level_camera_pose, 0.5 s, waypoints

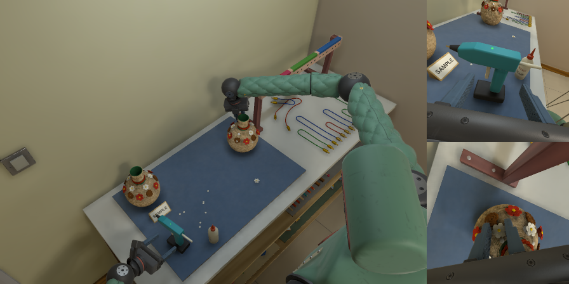R 93 1146 1167, 23 97 8, 96 -21 -20, 24. L -224 1168 532, 56 40 73, 79 0 -61, 78. Base. Camera 2083, -3 75 66, 100 4 0
R523786542523597508596479480024 L444792383556540573579500439078 B500500500

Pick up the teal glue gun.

R523786542522597508596480480024 L445795385557537574579500439078
